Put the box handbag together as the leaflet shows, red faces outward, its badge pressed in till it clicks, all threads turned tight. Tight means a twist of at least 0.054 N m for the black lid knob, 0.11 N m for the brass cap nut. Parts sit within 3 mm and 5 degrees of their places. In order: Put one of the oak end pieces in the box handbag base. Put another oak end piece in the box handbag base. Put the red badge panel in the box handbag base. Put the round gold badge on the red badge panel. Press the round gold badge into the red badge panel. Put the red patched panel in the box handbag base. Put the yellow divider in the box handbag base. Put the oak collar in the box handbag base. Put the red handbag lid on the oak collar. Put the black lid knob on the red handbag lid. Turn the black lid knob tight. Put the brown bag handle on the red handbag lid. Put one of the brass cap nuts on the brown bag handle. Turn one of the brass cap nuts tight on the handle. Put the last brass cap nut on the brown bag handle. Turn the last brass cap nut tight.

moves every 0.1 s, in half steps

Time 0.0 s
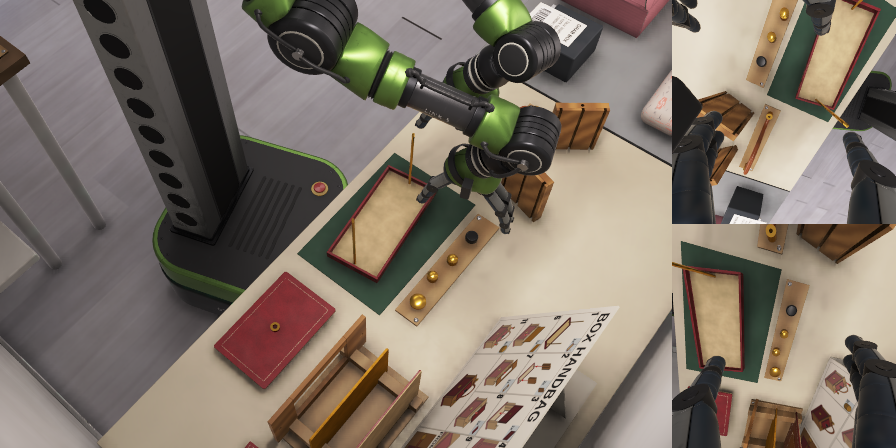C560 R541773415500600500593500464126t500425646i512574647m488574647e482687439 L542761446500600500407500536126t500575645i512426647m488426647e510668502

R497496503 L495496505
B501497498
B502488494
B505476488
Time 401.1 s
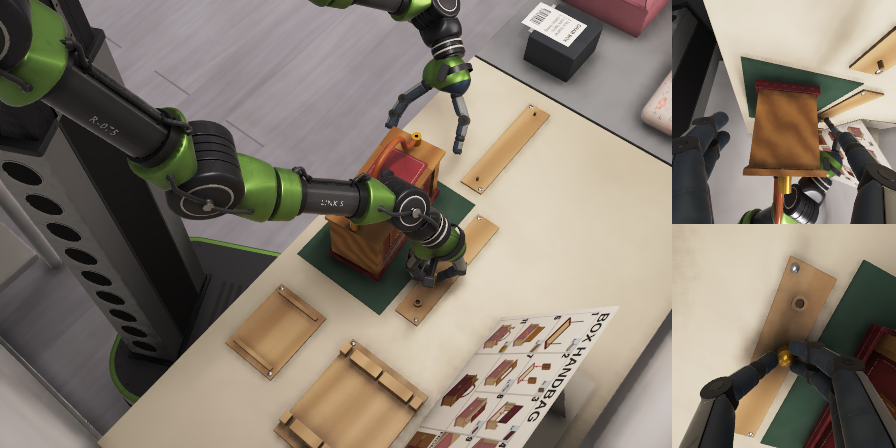C560 R530807402500600500402500521010t500486645i512514647m488513647e444701388 L529788466462562431587498450120t500569645i512432647m488432647e467703495

R509414502 L496476462496514507500
R518390503 L496482472497510505500
R522374504
R525366508500502500500 L496494495
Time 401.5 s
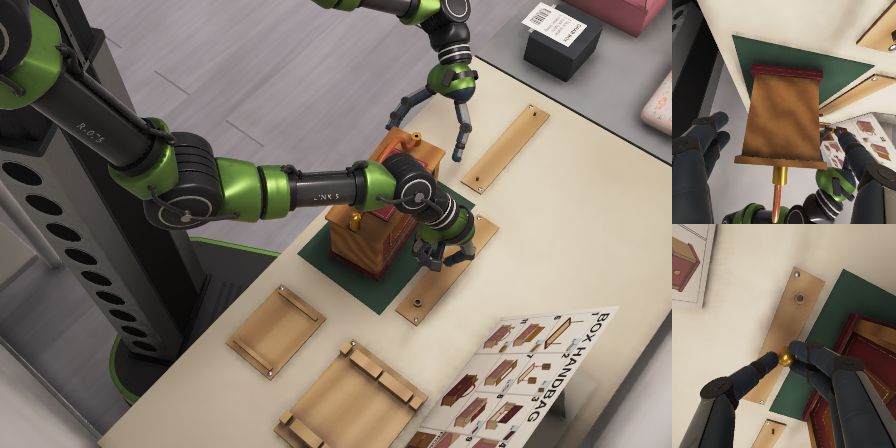C560 R533791403500600500402500521010t500486645i512514647m488513647e437704387 L528785461456559433583500445120t500569645i512432647m488432647e469702494

R525362509
R524362512
R523362514
R522362519500502500500
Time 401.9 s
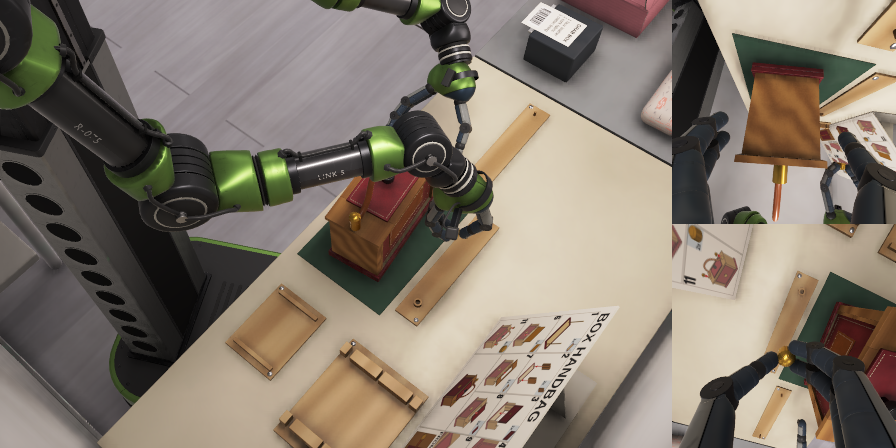C560 R537769405500600500402500522010t500486645i512514647m488513647e436704387 L528785461456559433583500445120t500569645i512432647m488432647e469702494

R522364525
R521366531
R521366538501502502500
R517368547
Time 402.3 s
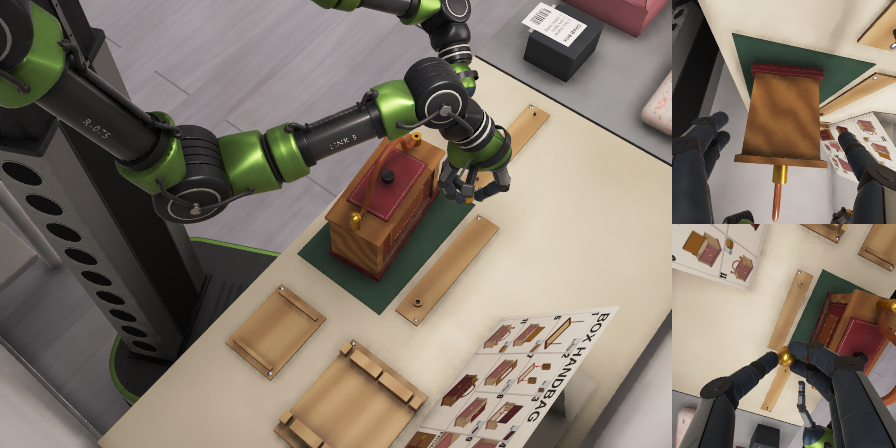C560 R540750409501600500403501523010t500486645i512514647m488513647e441702389 L528785461456559433583500445120t500569645i512432647m488432647e469702494

R514372556500502500500
R509382570500504500500
R503396584
R491424602501504502500
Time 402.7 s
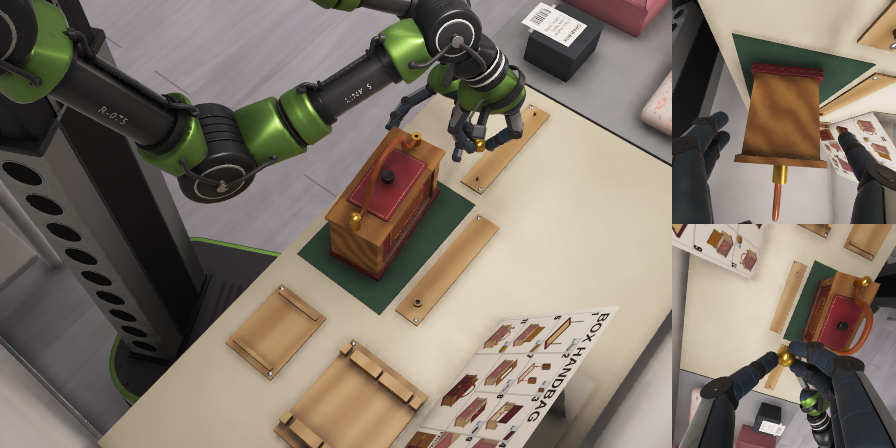C560 R543727420501600500403501525010t500486645i512514647m488513647e448698395 L528785461456559433583500445120t500569645i512432647m488432647e469702494

R480460616501504502500
R468506615500504500500
R459544607500504500500
R450580589500504500500
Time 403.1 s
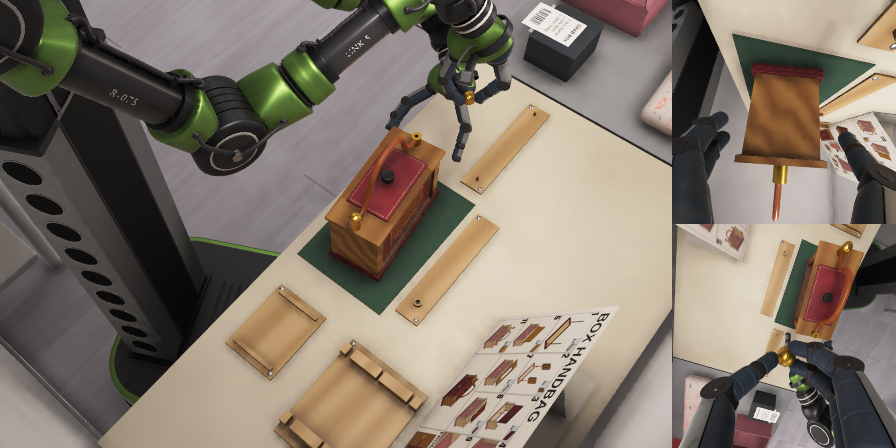C560 R540724437500600500404500527010t500486645i512514647m488513647e450695403 L528785462456559433583500445120t500569645i512432647m488432647e469702494

R448600573
R447614554502504499500
R449620541
R450624530
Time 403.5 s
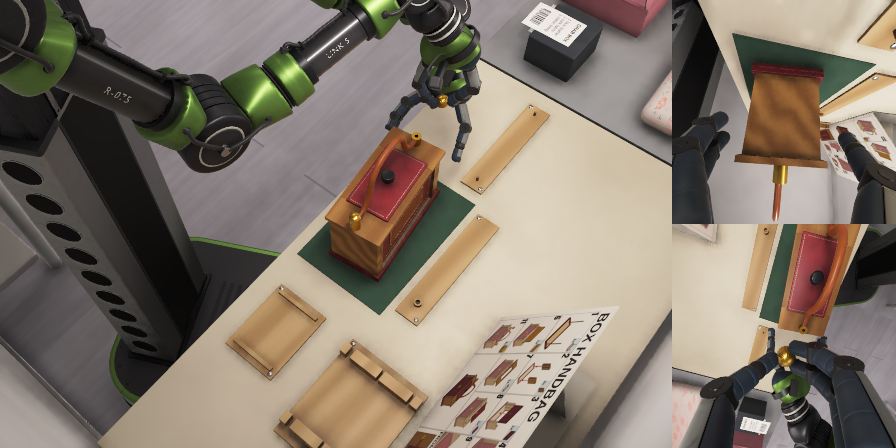C560 R531743450500600500404500529010t500486645i512514647m488513647e444698405 L528785461456559433583500445120t500569645i512432647m488432647e469702494

R453620524500502500500
R457606516
R463584510
R477552506
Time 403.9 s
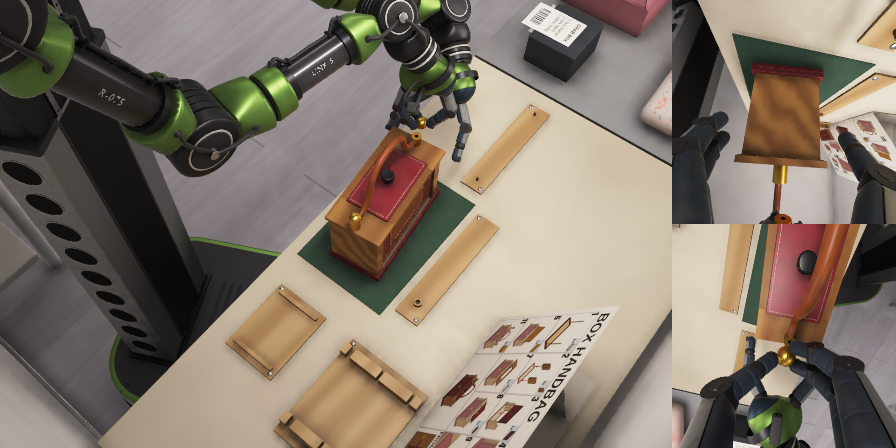C560 R525761453500600500404500530010t500486645i512514647m488513647e440699405 L528785461456559433583500445120t500569645i512432647m488432647e469702494

R486526502
hold
hold
hold
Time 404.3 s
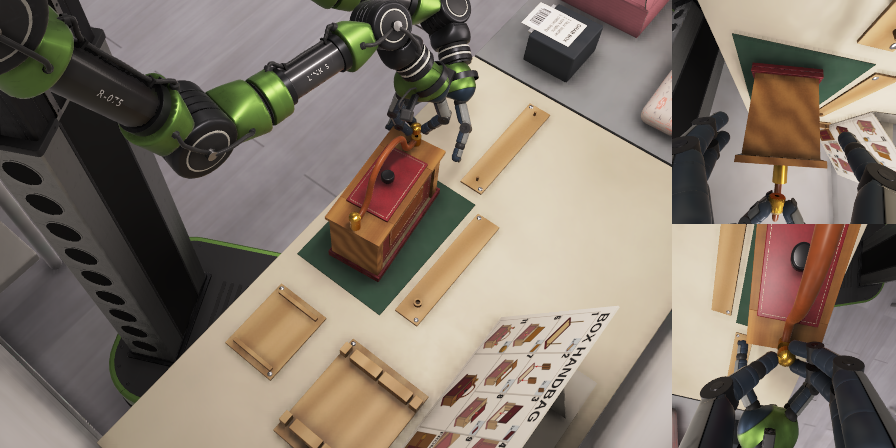C560 R523765454500600500405500530010t500486645i512514647m488513647e439700405 L528785461456559433583500445120t500569645i512432647m488432647e469702494

hold
hold
hold
R499498498
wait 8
R498500499
R498504499
R499508498
R499508498499502498500
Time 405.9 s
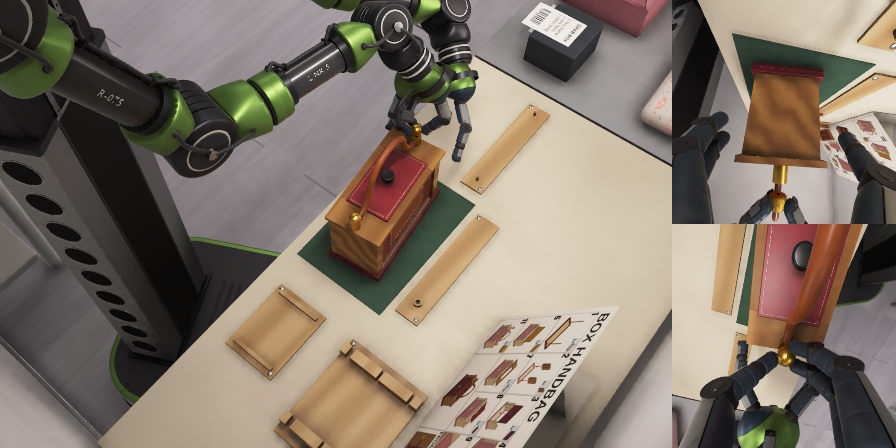C560 R524765454500600500405500530010t500486645i512514647m488513647e440700405 L528785461456559433583500445120t500569645i512432647m488432647e469702494

R499508498
R498508499
R498508499
R498506499
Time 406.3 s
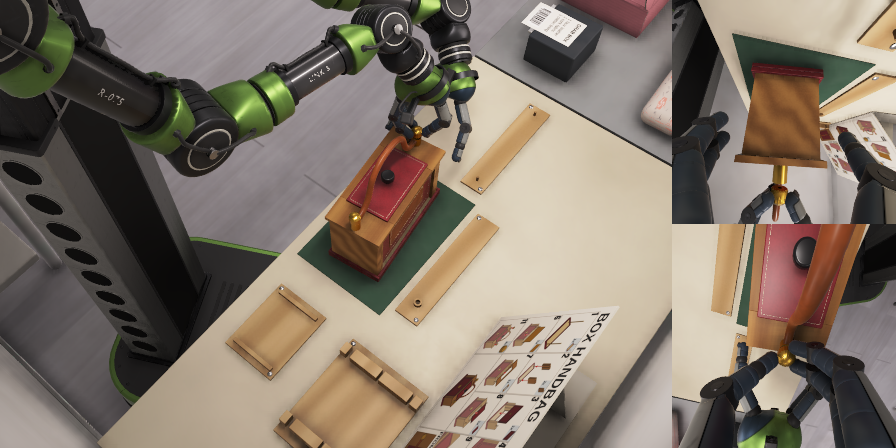C560 R524767454500600500405501530010t500486645i512514647m488513647e440699405 L528785461456559433583500445120t500569645i512432647m488432647e469702494

R498504499
hold
hold
R497500497502536499500 L493504491
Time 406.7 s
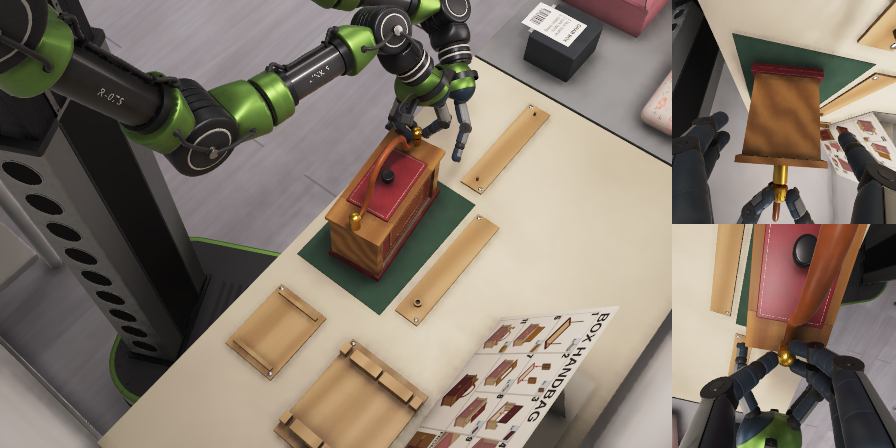C560 R524767454501600500405501530010t500486645i512514647m488513647e440699405 L528785461456559433583500445120t500569645i512432647m488432647e469702494

R497500497502572499500 L487510485
R497500497500600500500 L483514478
R495500497500608500500 L483516478
R495498497498612501500 L483518478
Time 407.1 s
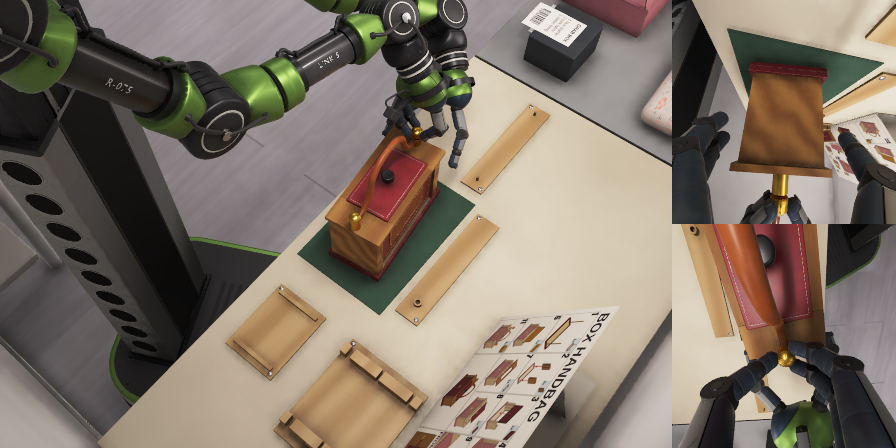C560 R524768453500600501428500570010t500486645i512513647m488513647e445695411 L526787459455559433583500445120t500569645i512432647m488432647e468702493

R495498497498614501500 L483518478
R495498497498614501500 L483518476501500502500
R495498497498608501500 L483516478
R495498497500578500500 L487512483
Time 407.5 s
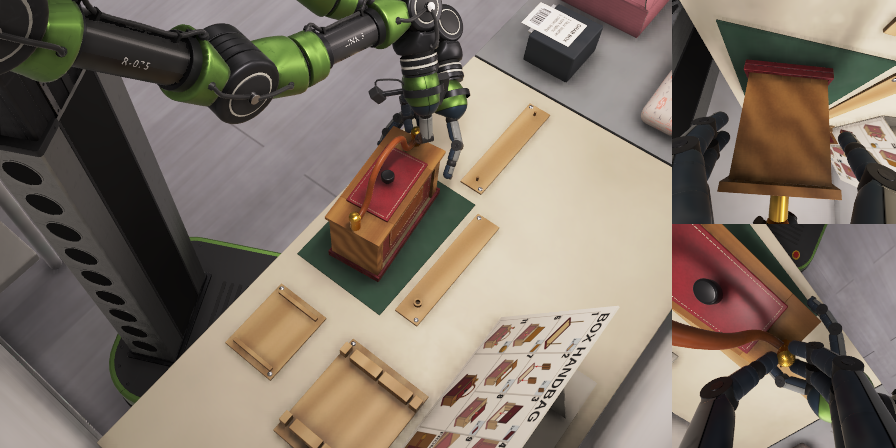C560 R523768453501600500484500599010t500486645i512513647m488512647e456686418 L524790455455559433583501445120t500569645i512432647m488432647e468703492

L493504491
hold
hold
R498498499501502502500
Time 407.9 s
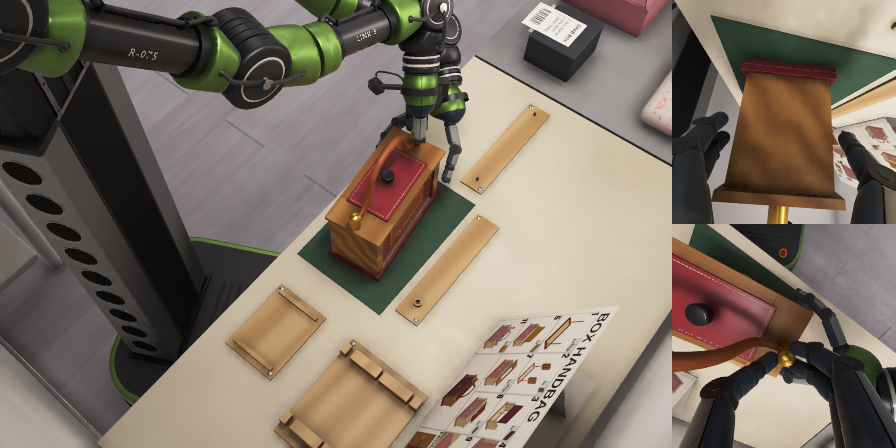C560 R523768453501600500503500600010t500486645i512513647m488512647e459683420 L523791454455559433583501445120t500569645i512432647m488432647e468703491

hold
hold
hold
L498498499
Rt500504499i500497499m500496499 Lt500491501i500508500m500508500
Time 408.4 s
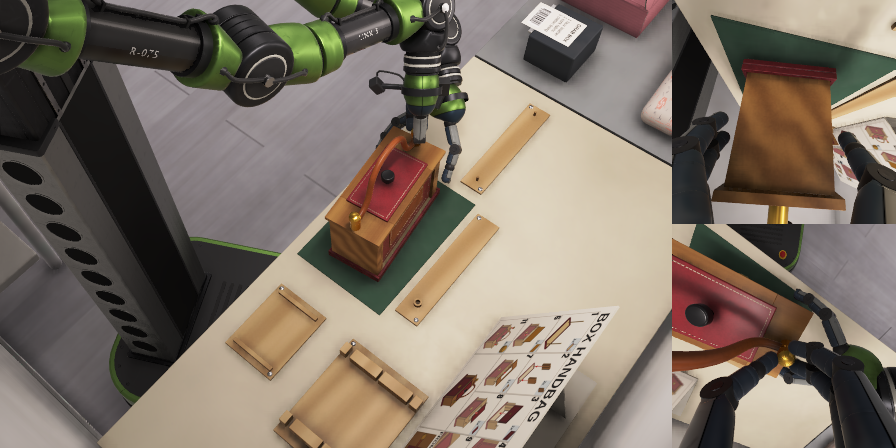C560 R523768453500600500503500600010t500486645i512513647m488512647e460682420 L523791454455559433583501445120t500569645i512432647m488432647e468703491

Rt500501500i500499500m500499500 Lt500487501i500512500m500511500
Rt500499500i500502500m500502500 Lt500489500i500511500m500511500
Rt500497500i500503500m500503500 Lt500493501i500504501m500504501
Rt500496500i500504500m500504500 Lt500501500i500502500m500502500
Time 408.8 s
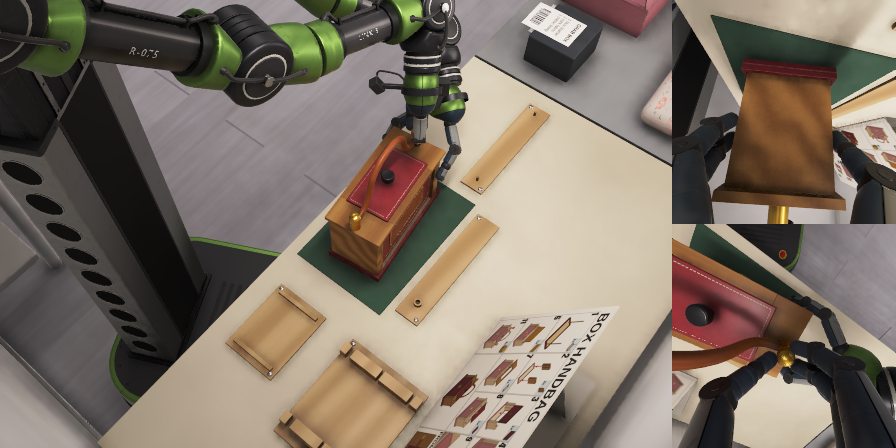C560 R523768453500600500503500600014t500484646i512515647m488514647e460682420 L523791454455559433583501445097t500558646i512443647m488443647e468703491

Lt500493500i500506500m500505500
Rt500499500m500503500 Lt500482500i500514500m500514500
Lt500471498i500522500m500521500
Rt500500499 Lt500475499i500519500m500518500
Lt500482501i500514501m500514501
R496486499t500499500 Lt500489501i500510501m500509501
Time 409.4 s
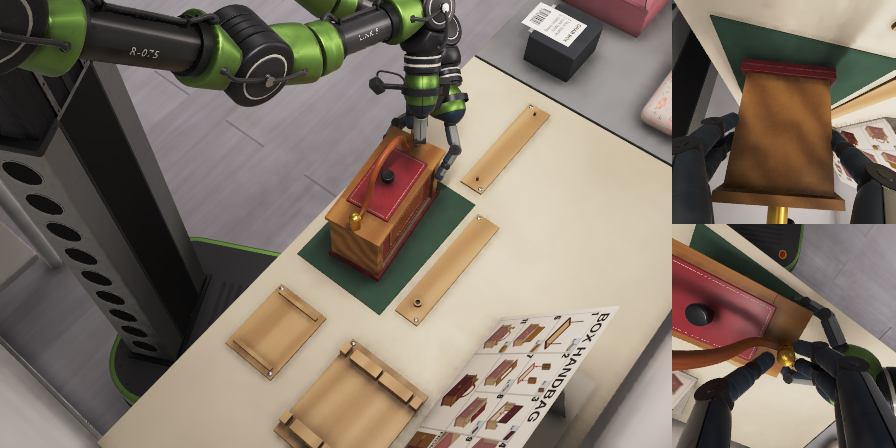C560 R523768453500600500503500600020t500481645i512518647m488518647e460682420 L523791454455559433583501445093t500555646i512445647m488445647e468703491

R495466497 Lt500493501i500507501m500506501
R495458497 Lt500494501i500505501m500505501
Lt500495501
Lt500492501i500507501m500506501
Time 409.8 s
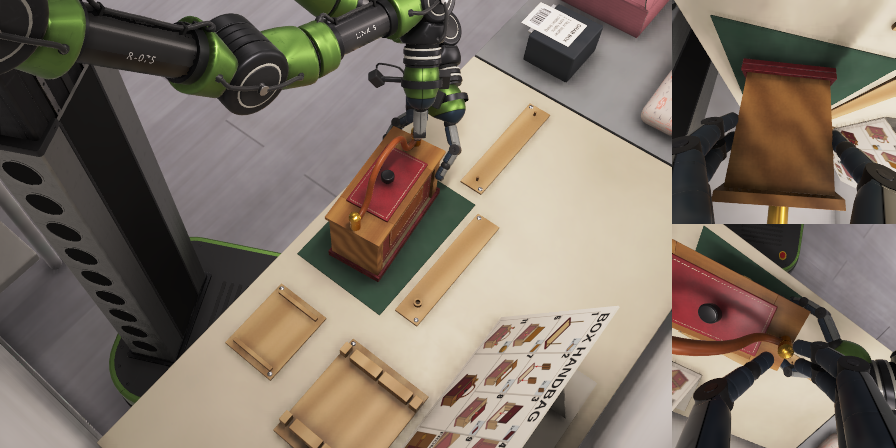C560 R523763453500600500503500600021t500480645i512518647m488518647e457684419 L523791454455559433583501445095t500556646i512444647m488444647e468703491

R497494497 Lt500488501i500510501m500509501
Lt500486501i500511501m500511501
Lt500485500i500512500
Rt500508500i500492500m500491500 Lm500512500
Rt500511500i500488498m500488498 Lm500511500
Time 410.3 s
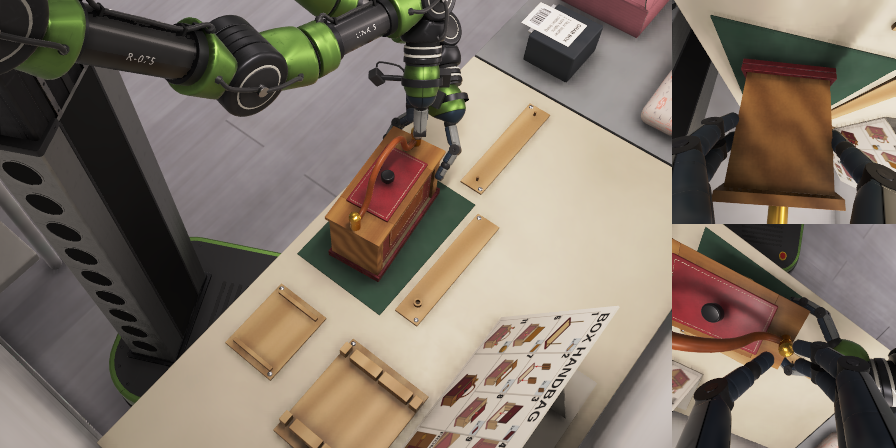C560 R523762453500600500503500600018t500482646i512517647m488517647e457685418 L523791454455559433583501445094t500556646i512445647m488445647e468703491

Rt500509500 L498498499t500487501i500511501m500510501
Ri500494499 Lt500490501i500508501m500508501
Lt500493501i500506501m500506501
Ri500499500 Lt500494500i500505500m500505500
hold
Lt500493501i500507501
Lt500494501i500505501
Lt500496501i500504501m500503501
hold
Lt500495501m500504501
Lt500492501i500507501m500507501
Lt500488501i500510501m500510501
Lt500487501i500511501
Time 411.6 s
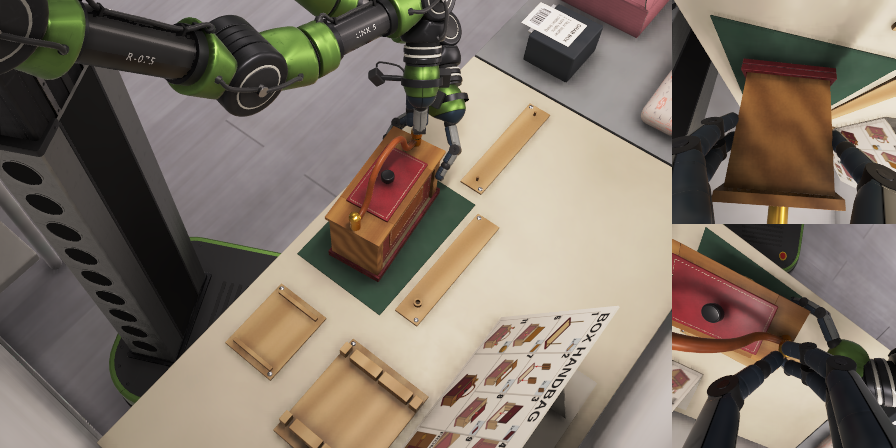C560 R523762453500600500503500600000t500491646i512506646m488507645e457685418 L523791454455559433583501445095t500556646i512444647m488444647e468703491

R498500499500476500500 Li500511500m500510500
R500500500500434500500
R502500499500394500500
R501498498499370498500 Lt500489501i500509501m500509501
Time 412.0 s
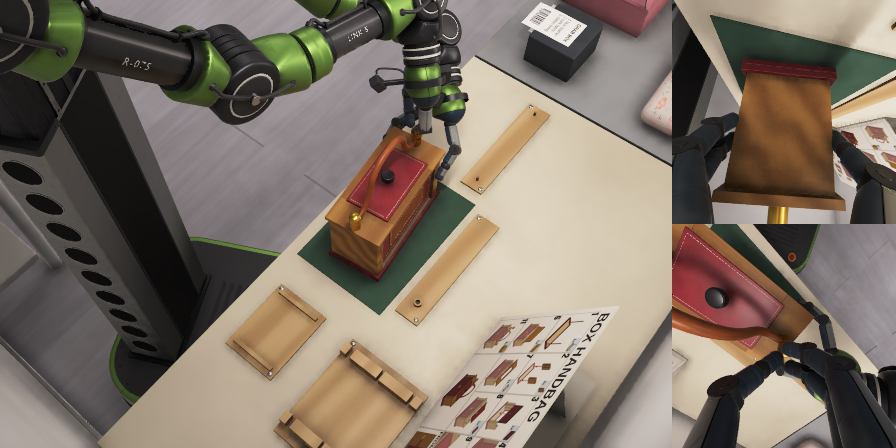C560 R523762453499600501475499597000t500491646i512506646m488507645e453688416 L523791454455559433583501445094t500556646i512445647m488445647e468703491

R499498498499362498500 Lt500490501i500508501m500508501
R499498498499360498500 Lt500492501i500507501m500506501
R500498500499360498500
R501498502501360498500
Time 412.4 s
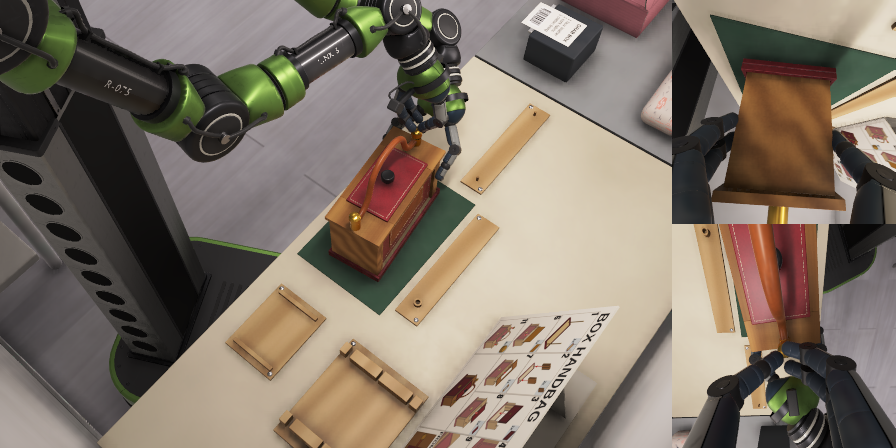C560 R524762453498600500414498551000t500491646i512506646m488507645e443697408 L523791454455559433583501445095t500556646i512444647m488444647e468703491

R499498502501360498500 Lt500490501i500508501m500508501
R499498502503362497500 Lt500489501i500509501m500509501
R501502502503384495500
R500510500503424495500
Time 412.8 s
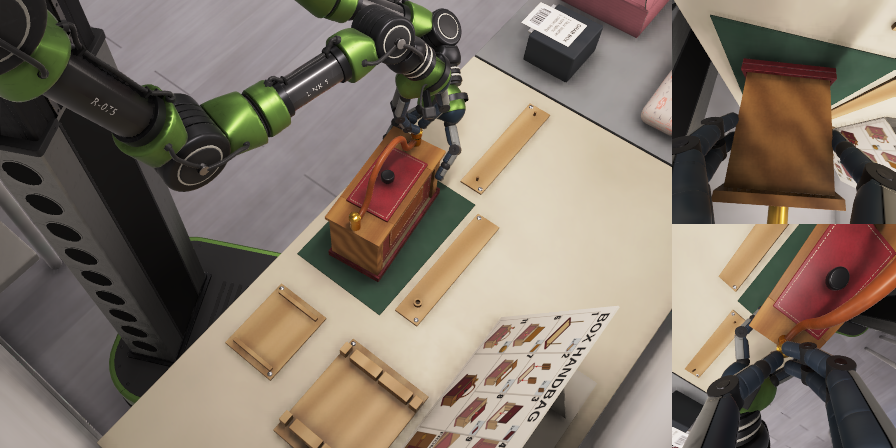C560 R524763454498600499403498477000t500491646i512506646m488507645e437702400 L523791454455559433583501445094t500556646i512444647m488444647e468702491

R500514500503482497500
R497512497502546499500
R497506497502594499500
R497506497500626500500m500499500
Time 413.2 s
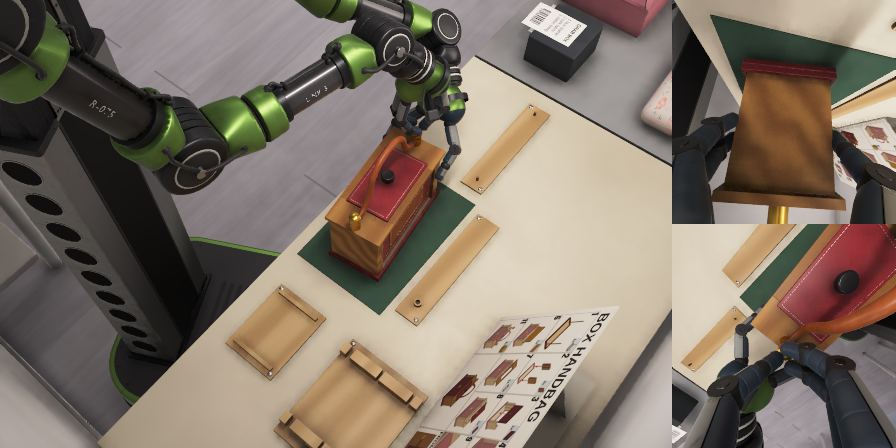C560 R524764454499600500403499478000t500491646i512505645m488507645e437702400 L523791454455559433583501445094t500556646i512444647m488445647e468702492

R499504496500644500500i500503502m500498501
R498504494499652498500i500506503
R498504494499656498500i500509504m500497502
R498504494498656499500i500512505
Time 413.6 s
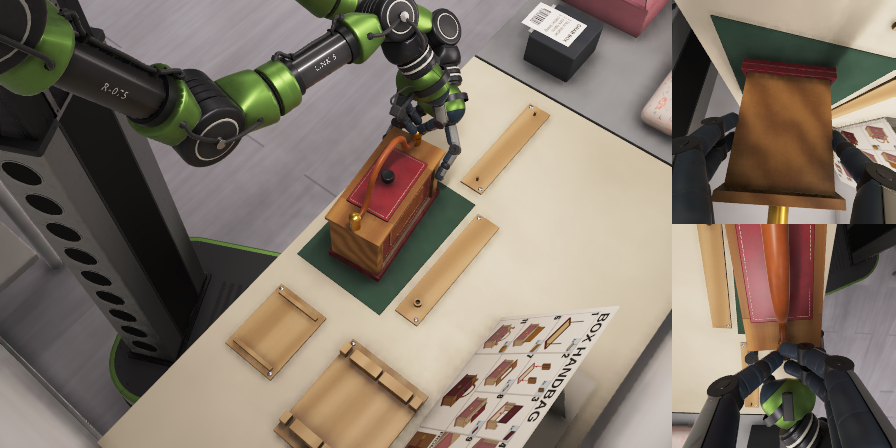C560 R523764454499600502421498561000t500491646i512504645m488506646e444696409 L523791454455559433583501445094t500556646i512444647m488445647e468702492

R496504495496656499500i500514505
R494504493496656501500
R492502494496644501500i500502501m500502498
R492494492496604501500i500503502m500507499
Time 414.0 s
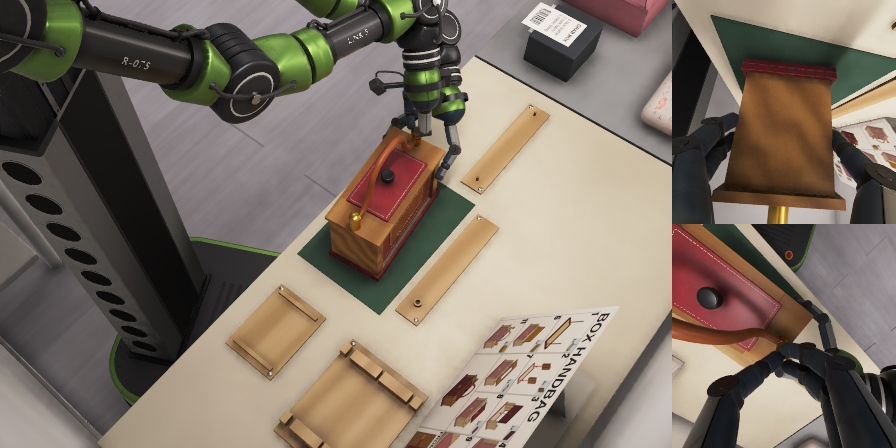C560 R523764454500600502495498600000t500491646i512505644m488505646e457685418 L523791454455559433583501445094t500556646i512444647m488445647e468702492

R494486493496546501500i500504502m500508499
R496484495498470501500i500506503m500502499
R499488498500410500500i500504502m500498500 L498498499499500498500
R498494499500370500500i500499500m500496500 Lt500488500i500510500m500510500
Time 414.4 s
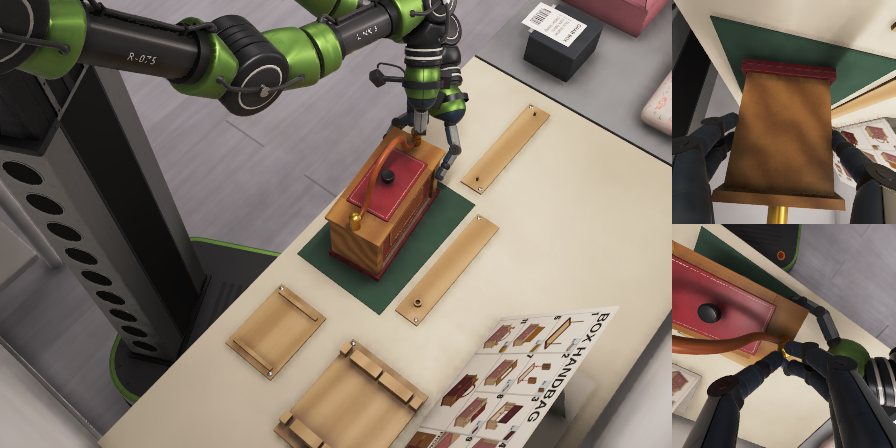C560 R523763453500600502496498600001t500491646i512509647m488509645e456686418 L523791454455559433583501445094t500556646i512444647m488444647e468703491

R499496498498354499500i500497499 L498498499
R499496498497348497500i500497498
R499498498499348496500 Lt500490501i500508501m500508501
R500498500499348496500 Lt500493501i500506501m500506501
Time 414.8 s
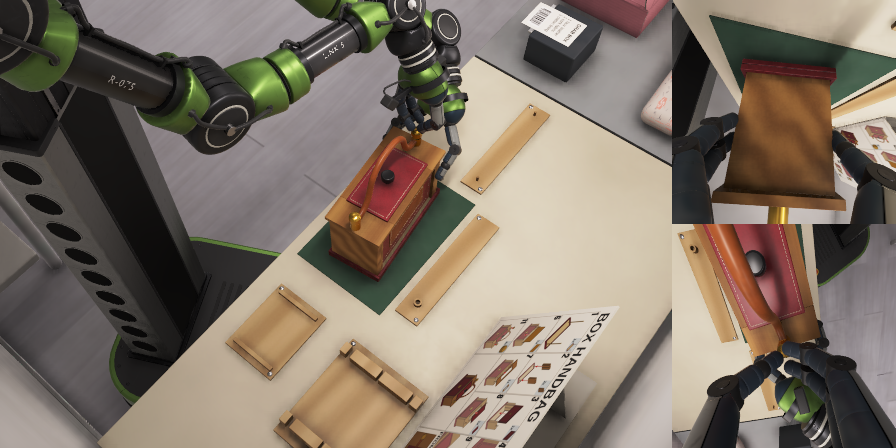C560 R523763454498600501423498564000t500491646i512506645m488507645e444696410 L523791454455559433583500445094t500556645i512444646m488444647e468702492

R500498500501348498500 Lt500495501i500504501m500504501
R501496502501352498500 Lt500497500
R501498502503360495500 Lt500495501i500506501m500505501
R502504501503398495500 L498498499t500492501i500508501m500508501
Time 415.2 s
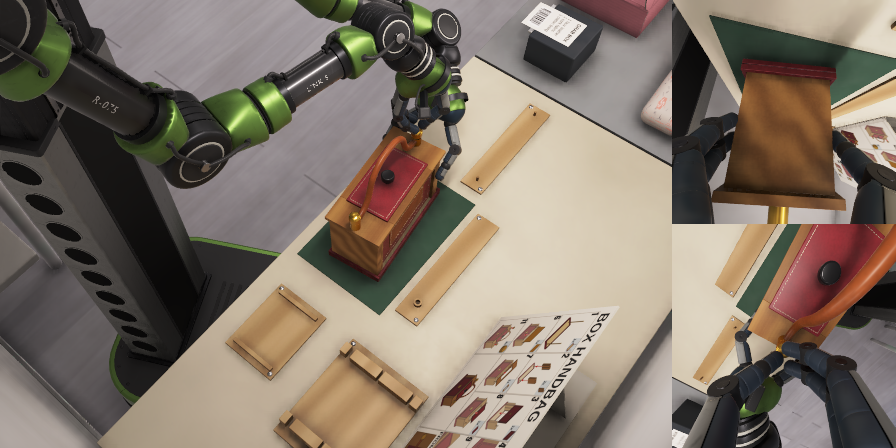C560 R523763454498600499401498486000t500491646i512506645m488506645e437702401 L523791454455559433583500445095t500556645i512444647m488444647e468702492

R502514499503448495500 Lt500491501
R499514498501516498500 Lt500490501i500509501m500509501
R497510497502572499500 Lt500489501
R497506497502612499500
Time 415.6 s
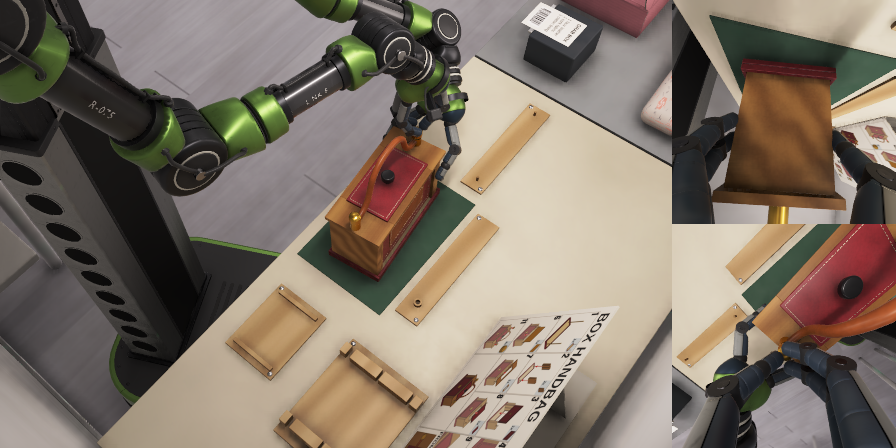C560 R524764454500600499404500471000t500491646i512506645m488506645e436702400 L523791454455559433583500445095t500556646i512444647m488444647e468702492

R499504496502636499500m500500501 L498498499
R499504496499648498500m500500503
R499504496499654498500
R498504494498656499500
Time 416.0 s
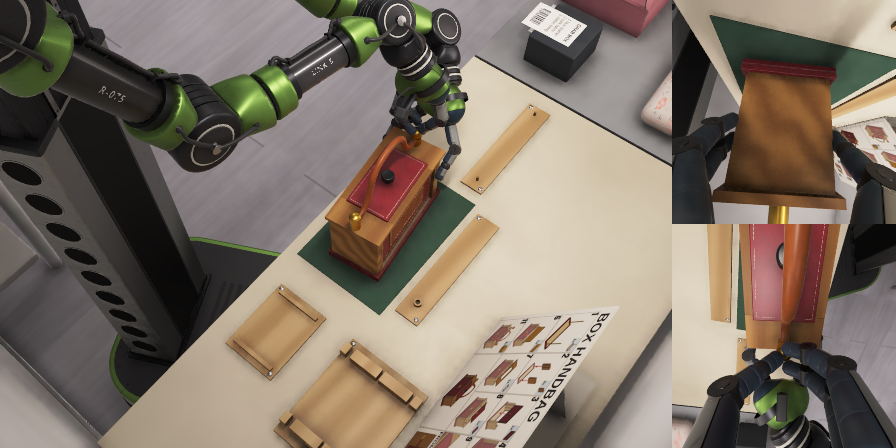C560 R523764454499600502415498552000t500491646i512506645m488504645e442698408 L523791454455559433583500445094t500556646i512444647m488445647e468702492

R498504494498658499500m500503503
R496506493496656501500t500501499m500505503
R496506493496656501500m500508503
R495498491496626501500
